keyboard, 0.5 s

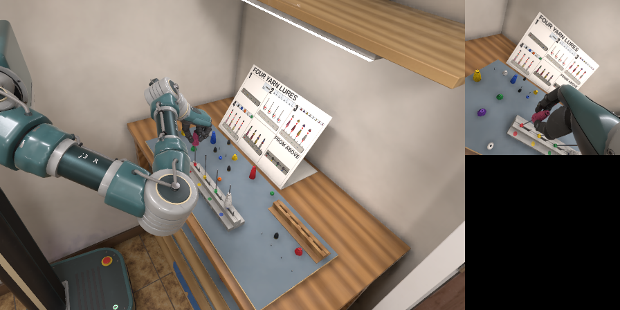R -63 579 732, 0 100 4, 83 -2 55, 12, tips 15 31 124, 24 57 126, 6 58 125, -10 42 58, -21 41 53. Camera 750, 6 66 75, 100 -10 0

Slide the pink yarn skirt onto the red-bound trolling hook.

> f26 s1 x12
